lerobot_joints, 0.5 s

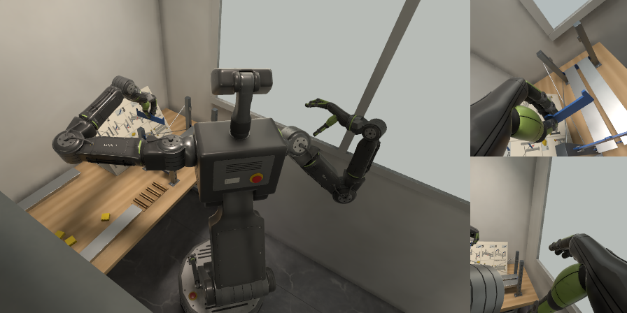R joints 155 139 -63 135 144 -95 27, 119 -318 1246, 40 65 -65, 81 7 58, 96, tips 15 -12 123, 21 106 124, 4 106 125, -13 107 122, -28 104 102. L joints 88 82 -72 119 97 -67 0, 418 297 1103, 3 1 -100, -79 61 -2, 0, tips 15 -39 124, 24 -52 125, 7 -52 125, -10 -43 56, -22 -42 51. Torso joints 456. Base. Camera -661 221 1863, 69 -22 -69, -23 -97 8
{"right_j1.pos": 155.2, "right_j2.pos": 138.5, "right_j3.pos": -63.1, "right_j4.pos": 135.0, "right_j5.pos": 143.8, "right_j6.pos": -94.7, "right_j7.pos": 26.9, "right_grip.pos": 100, "right_thumb_x.pos": 14.9, "right_thumb_y.pos": -12.1, "right_thumb_z.pos": 123.0, "right_index_x.pos": 21.1, "right_index_y.pos": 105.7, "right_index_z.pos": 124.2, "right_middle_x.pos": 4.0, "right_middle_y.pos": 106.3, "right_middle_z.pos": 125.3, "right_ring_x.pos": -12.5, "right_ring_y.pos": 106.7, "right_ring_z.pos": 121.6, "right_little_x.pos": -28.2, "right_little_y.pos": 104.4, "right_little_z.pos": 102.2, "left_j1.pos": 88.5, "left_j2.pos": 81.6, "left_j3.pos": -71.7, "left_j4.pos": 118.8, "left_j5.pos": 96.7, "left_j6.pos": -66.9, "left_j7.pos": 0.1, "left_grip.pos": 0, "left_thumb_x.pos": 14.8, "left_thumb_y.pos": -39.1, "left_thumb_z.pos": 123.7, "left_index_x.pos": 23.6, "left_index_y.pos": -52.3, "left_index_z.pos": 125.2, "left_middle_x.pos": 7.0, "left_middle_y.pos": -52.5, "left_middle_z.pos": 125.2, "left_ring_x.pos": -10.0, "left_ring_y.pos": -42.9, "left_ring_z.pos": 55.9, "left_little_x.pos": -22.0, "left_little_y.pos": -42.0, "left_little_z.pos": 50.8, "t1.pos": 455.9, "forward.pos": 0.0, "left.pos": 0.0, "turn_left.pos": 0.0}

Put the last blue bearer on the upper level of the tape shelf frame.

{"right_j1.pos": 155.3, "right_j2.pos": 138.8, "right_j3.pos": -63.2, "right_j4.pos": 135.1, "right_j5.pos": 143.8, "right_j6.pos": -94.9, "right_j7.pos": 26.7, "right_grip.pos": 100, "right_thumb_x.pos": 14.9, "right_thumb_y.pos": -12.0, "right_thumb_z.pos": 123.1, "right_index_x.pos": 21.1, "right_index_y.pos": 105.6, "right_index_z.pos": 124.2, "right_middle_x.pos": 3.9, "right_middle_y.pos": 106.3, "right_middle_z.pos": 125.3, "right_ring_x.pos": -12.6, "right_ring_y.pos": 106.7, "right_ring_z.pos": 121.6, "right_little_x.pos": -28.2, "right_little_y.pos": 104.3, "right_little_z.pos": 102.2, "left_j1.pos": 92.3, "left_j2.pos": 59.9, "left_j3.pos": -77.1, "left_j4.pos": 112.5, "left_j5.pos": 82.2, "left_j6.pos": -66.9, "left_j7.pos": 20.7, "left_grip.pos": 0, "left_thumb_x.pos": 16.7, "left_thumb_y.pos": -51.6, "left_thumb_z.pos": 118.9, "left_index_x.pos": 22.0, "left_index_y.pos": -46.3, "left_index_z.pos": 122.2, "left_middle_x.pos": 5.8, "left_middle_y.pos": -46.5, "left_middle_z.pos": 122.1, "left_ring_x.pos": -10.3, "left_ring_y.pos": -42.3, "left_ring_z.pos": 56.2, "left_little_x.pos": -21.5, "left_little_y.pos": -41.6, "left_little_z.pos": 51.1, "t1.pos": 457.4, "forward.pos": 0.0, "left.pos": 0.0, "turn_left.pos": 0.0}
